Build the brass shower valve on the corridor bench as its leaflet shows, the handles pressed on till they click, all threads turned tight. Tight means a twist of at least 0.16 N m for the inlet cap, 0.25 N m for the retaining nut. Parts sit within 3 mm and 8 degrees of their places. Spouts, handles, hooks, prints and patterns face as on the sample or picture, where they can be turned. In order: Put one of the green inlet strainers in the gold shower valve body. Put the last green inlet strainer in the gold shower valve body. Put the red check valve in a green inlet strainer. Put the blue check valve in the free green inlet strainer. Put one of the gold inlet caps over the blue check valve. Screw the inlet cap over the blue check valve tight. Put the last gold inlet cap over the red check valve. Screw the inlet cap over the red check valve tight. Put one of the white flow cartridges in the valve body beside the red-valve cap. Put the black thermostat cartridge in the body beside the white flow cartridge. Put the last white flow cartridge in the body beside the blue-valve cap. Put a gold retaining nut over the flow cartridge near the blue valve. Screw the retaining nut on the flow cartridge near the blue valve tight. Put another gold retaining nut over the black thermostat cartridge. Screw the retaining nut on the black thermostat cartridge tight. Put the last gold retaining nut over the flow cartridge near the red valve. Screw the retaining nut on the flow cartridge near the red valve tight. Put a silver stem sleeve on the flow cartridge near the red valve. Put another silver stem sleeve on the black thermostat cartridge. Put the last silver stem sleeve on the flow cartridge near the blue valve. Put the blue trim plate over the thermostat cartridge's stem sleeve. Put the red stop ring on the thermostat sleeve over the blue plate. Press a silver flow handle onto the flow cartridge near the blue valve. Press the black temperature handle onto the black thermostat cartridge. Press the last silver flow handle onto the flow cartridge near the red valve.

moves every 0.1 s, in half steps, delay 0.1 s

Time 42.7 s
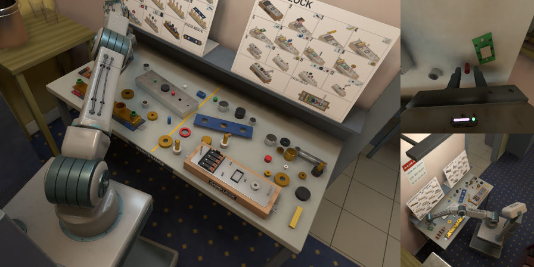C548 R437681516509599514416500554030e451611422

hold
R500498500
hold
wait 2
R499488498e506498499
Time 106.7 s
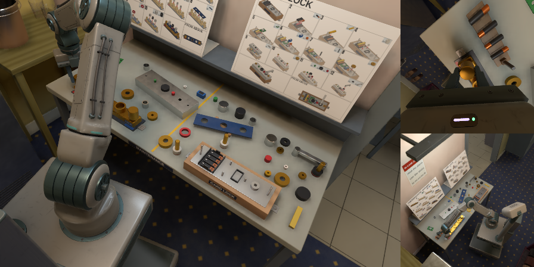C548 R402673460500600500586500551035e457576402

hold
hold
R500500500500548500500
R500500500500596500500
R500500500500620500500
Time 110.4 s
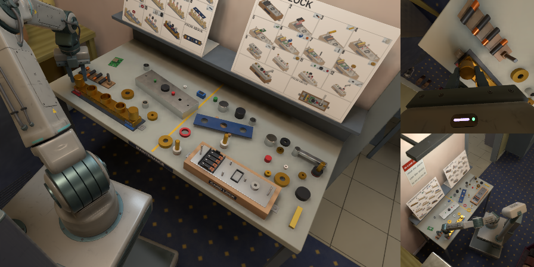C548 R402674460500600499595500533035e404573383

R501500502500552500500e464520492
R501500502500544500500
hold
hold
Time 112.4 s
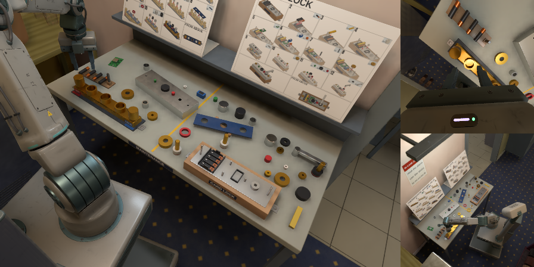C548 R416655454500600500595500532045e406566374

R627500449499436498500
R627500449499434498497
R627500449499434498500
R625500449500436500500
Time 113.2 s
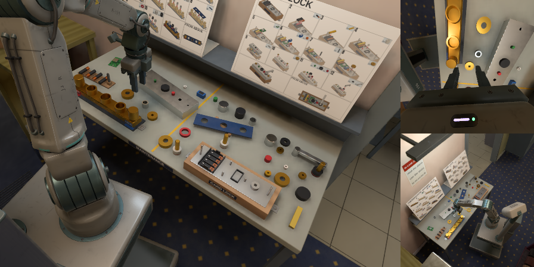C548 R468654433500600500532500595039e437551364

R628500450499434498500
R626500451500434500497
R625500449500436500500
R625500449499436498500e540508519
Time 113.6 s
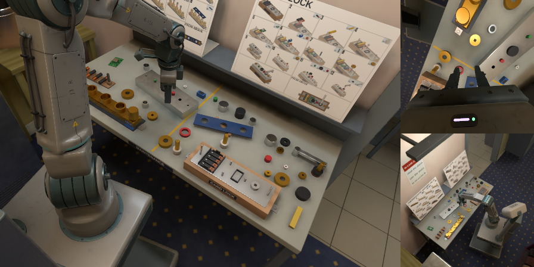C548 R494654423499600500487500599036e448550363

R628500450499434498500
R628500450499434498497
R627502449500436500500
R623508450500436500500
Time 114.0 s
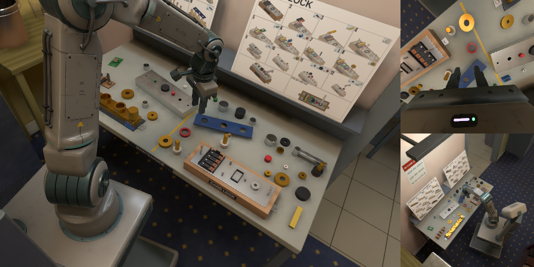C548 R520654413500600500445500583033e457552367

R612528454500442500500
R595548461499450498500
R560558476499468498500
R526554490
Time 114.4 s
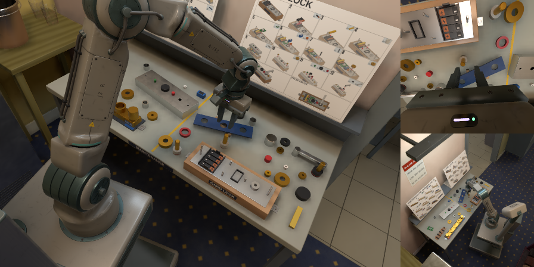C548 R542661404499600500417500556033e471557372

R505534497500496500500
R500512500
hold
R498500501
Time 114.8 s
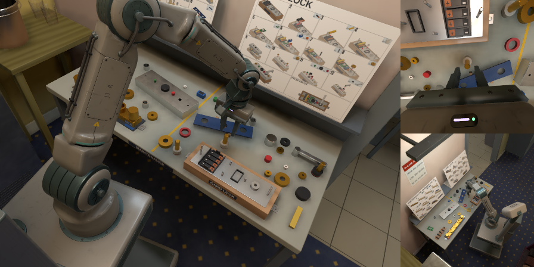C548 R543667403499600500416499554033e476560375

hold
hold
hold
R500508500
R502518499
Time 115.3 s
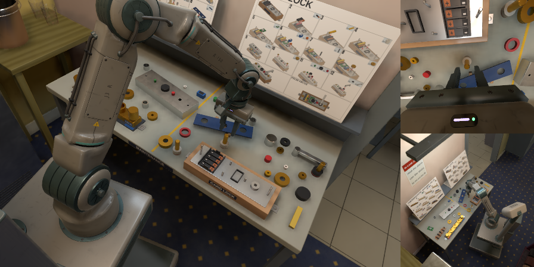C548 R543667403499600500416500554033e476560375

R503532501
R501542502
R498550501
R499550498e513520523
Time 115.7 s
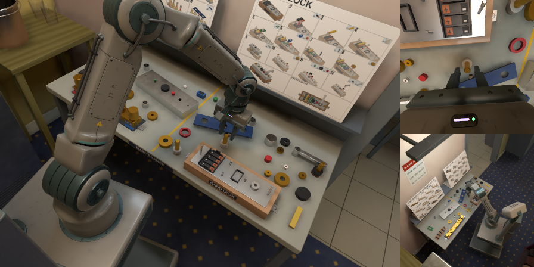C548 R543674404499600499416500554033e478562378

R502538499
R500524500
R500510500
hold
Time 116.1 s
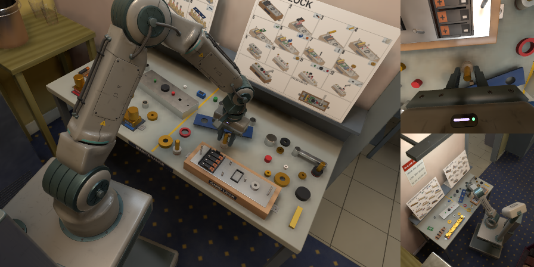C548 R543681403499600499416500554033e481565381

hold
R500500500502500499467
R500500500
R500500500500500500500
hold
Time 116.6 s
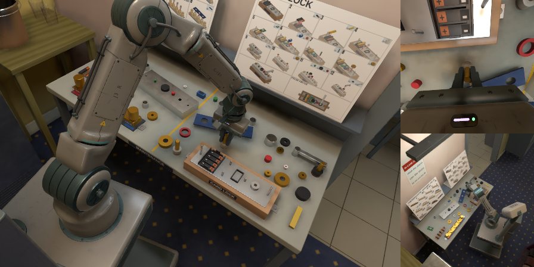C548 R543682403500600500416500554015e481565381

hold
hold
R500486500
R500466500
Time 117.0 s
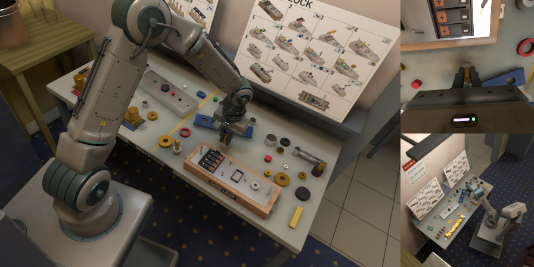C548 R543682403499600500416500554015e481565381

R496434502
R490408503
R471394509
R448396517
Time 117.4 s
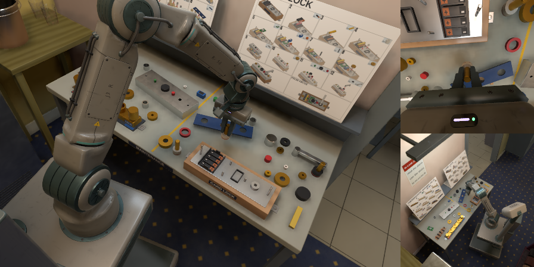C548 R542667404500600500416500554015e476561376

R419422531
R396454539
R381482545
R379494546
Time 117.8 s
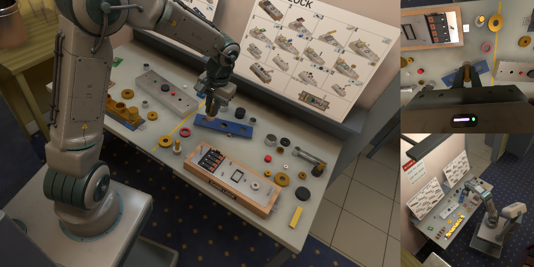C548 R524653411500600500416500554015e464553366

R379500546
R379502546
R376500545
R376500545
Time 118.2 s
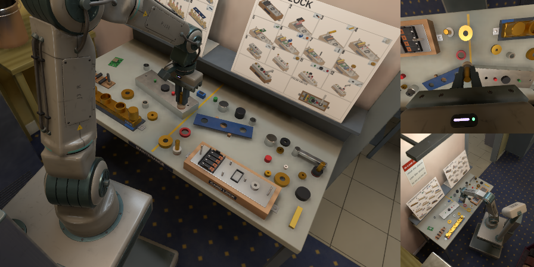C548 R499653420500600500416500554015e455549360

R379500546
R377500547e466500505
R377500547
R376500545
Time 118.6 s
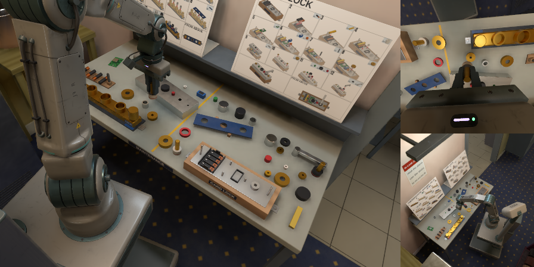C548 R474653429500600500416500554015e449549359

R379500546
R379498546
R378500544
R378502544
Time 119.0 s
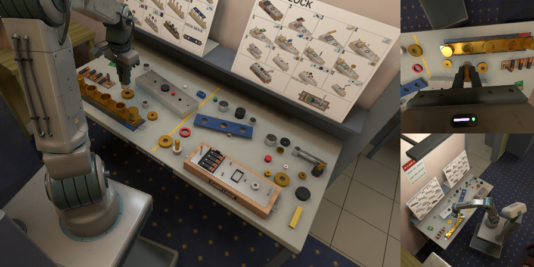C548 R449653438500600499416500554015e442550362

R379504546
R381512545
R396536539
R417560532e448536547
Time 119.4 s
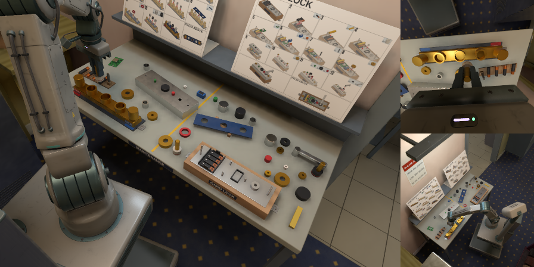C548 R424655448500600499416500554015e433554369

R452566520
R482556508
R498532501
R502512499
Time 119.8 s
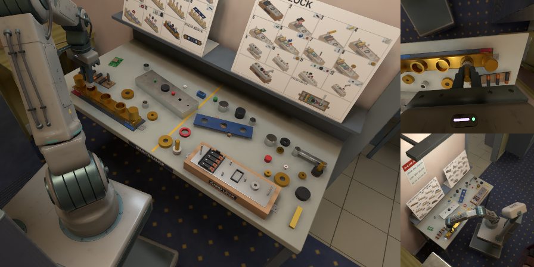C548 R415667451500600500416500554015e425560378

hold
R502500499
hold
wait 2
R500504500502500499500
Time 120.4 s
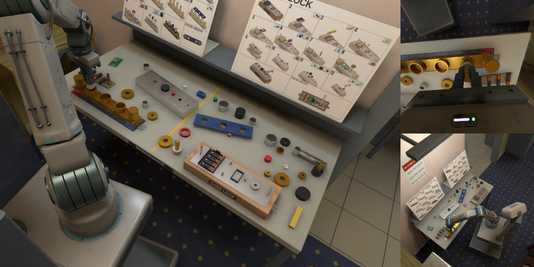C548 R416668451500600500416500554015e425560378

R500510500504500498500
R500516500
R502518499
R502518499
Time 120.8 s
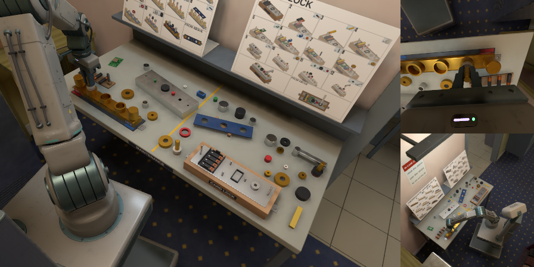C548 R416670451501600501416500554015e424561379

R500522500
R500526500499500498500
R500530500
R500530500
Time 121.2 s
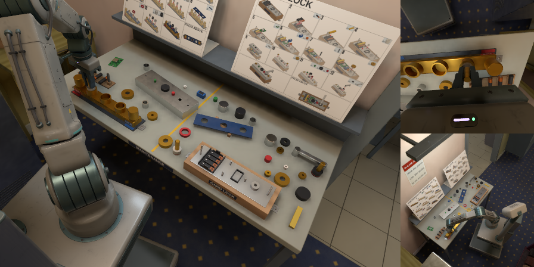C548 R416672451501600501416500554015e423562380

R500530500
R500524500
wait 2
R500508500
R500500500500500500500
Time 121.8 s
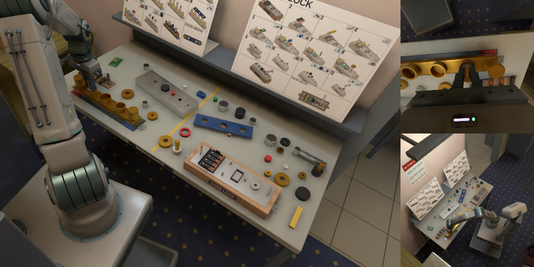C548 R416674451501600501416500554015e423563381

R500496500
R500494500
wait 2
R500496500
R500498500500500500519
R500500500
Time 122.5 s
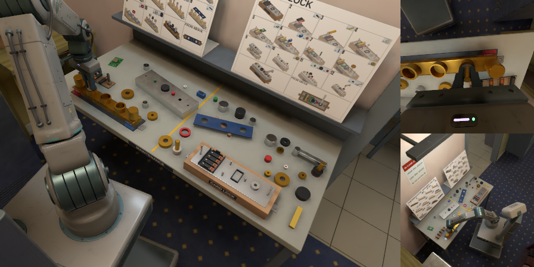C548 R416674451501600501416500554015e423562380

hold
hold
hold
hold
R502486499
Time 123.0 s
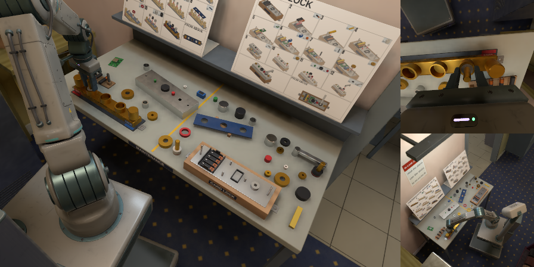C548 R415674451501600501416500554034e423562380

R502466499
R504432498
R515412494
R556426481502500499500
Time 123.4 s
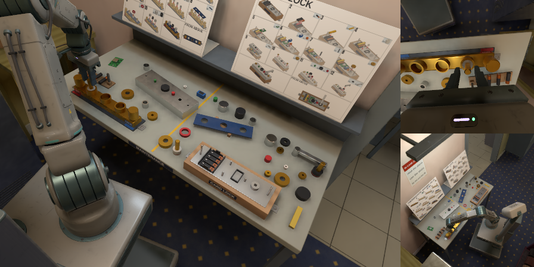C548 R417662451501600502416500553034e426558375

R598458467
R623484458502500499500
R626494456
R625498454501500497500
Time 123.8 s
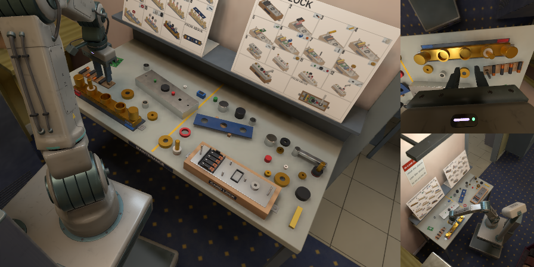C548 R436657444502600503416500554034e434553368

R625500454501500497500
R625500454504500498500
R625500454
R624500455501500497500
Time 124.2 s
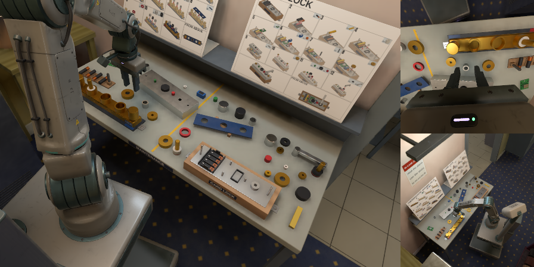C548 R461656435502600505415499553034e443550361

R625500457501500497500
R625500457503500496500
R627500453e523500501
R625500454
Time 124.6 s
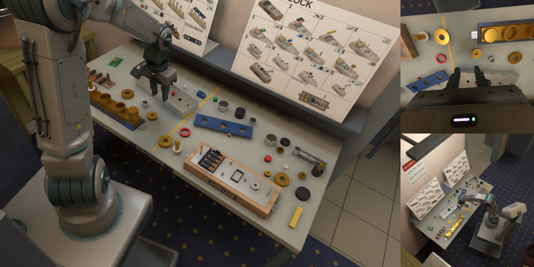C548 R487656426504600506415500553034e450548358

R625500457502500499500
R626500456504500498500
R627500453503500496500
R625500454
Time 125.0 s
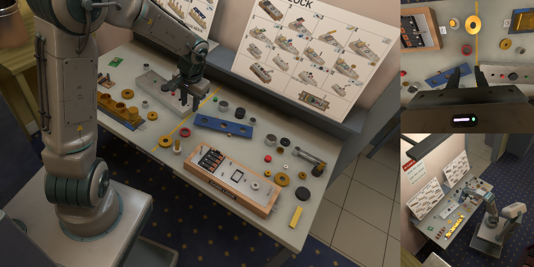C548 R513656416504600508415499553034e456549360

R625500457501500497500
R626500456504500498500
R625500454
R625500454504502498500
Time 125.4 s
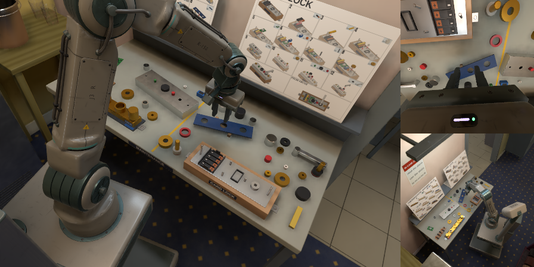C548 R539656407505599509415499553034e467553366

R625500457
R626500456503500496500e574538523
R625500454
R624500455
